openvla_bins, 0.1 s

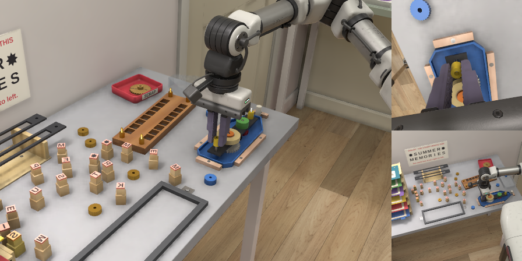R 45 15 1012, -5 85 53, -85 -31 42, 14. Camera 602, 5 -85 -53

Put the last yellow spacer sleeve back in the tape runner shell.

128 130 129 128 128 128 21
